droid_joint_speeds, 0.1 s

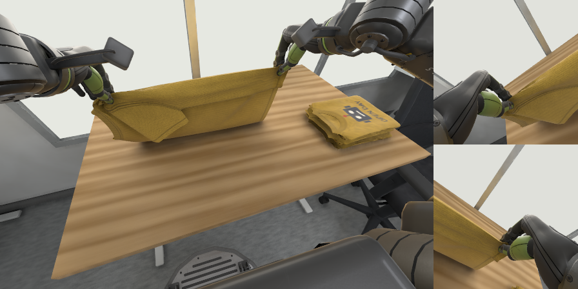R joints 113 75 -82 126 -113 72 -128, 473 -289 239, 38 1 -92, 92 4 38, 0, tips 16 40 125, 21 53 126, 6 51 125, -13 47 121, -27 49 109. L joints 113 44 -80 129 59 -95 82, 457 126 238, 38 2 -93, -93 -2 -38, 0, tips 16 -37 125, 21 -53 126, 7 -52 126, -13 -47 122, -28 -49 109. Torso joints 252. Base. Head -15 49. Camera 96 -21 437, 63 -17 -76, -25 -97 0

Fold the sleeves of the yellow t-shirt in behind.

[0.41, -0.06, -0.07, -0.08, 0.14, 0.10, -0.05, 1.00, 0.000, 0.000, 0.000, 0.000, 0.000, 0.000, 0.000, 0.000, 0.000, 0.000, 0.000, 0.000, 0.000, 0.000, 0.000, 0.26, -0.03, 0.10, -0.08, 0.13, -0.06, -0.09, 1.00, 0.000, 0.000, 0.000, 0.000, 0.000, 0.000, 0.000, 0.000, 0.000, 0.000, 0.000, 0.000, 0.000, 0.000, 0.000, -0.001, 0.000, 0.000, 0.00, 0.00, 0.00]
